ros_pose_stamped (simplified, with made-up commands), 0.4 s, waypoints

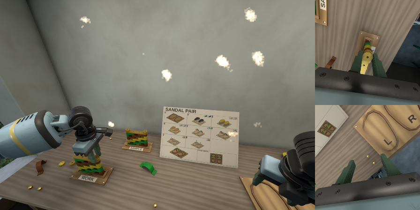R 425 -299 179, 23 -13 -96, -52 -85 0, 66. L 471 343 135, 1 -1 -100, -100 -5 -1, 24. Base. Camera 193 15 549, 89 15 -43, 16 -99 0
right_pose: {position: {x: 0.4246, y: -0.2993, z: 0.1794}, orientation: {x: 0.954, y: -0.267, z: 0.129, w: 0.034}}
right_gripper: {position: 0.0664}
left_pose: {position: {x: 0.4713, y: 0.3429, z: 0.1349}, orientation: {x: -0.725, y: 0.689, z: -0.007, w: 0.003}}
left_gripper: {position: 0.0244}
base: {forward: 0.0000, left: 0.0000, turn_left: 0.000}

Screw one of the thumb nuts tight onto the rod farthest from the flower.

right_pose: {position: {x: 0.4249, y: -0.2992, z: 0.1800}, orientation: {x: 0.954, y: -0.267, z: 0.129, w: 0.033}}
left_pose: {position: {x: 0.4718, y: 0.3430, z: 0.1339}, orientation: {x: -0.352, y: 0.936, z: -0.006, w: 0.010}}
left_gripper: {position: 0.0000}
base: {forward: -0.0001, left: 0.0000, turn_left: 0.000}
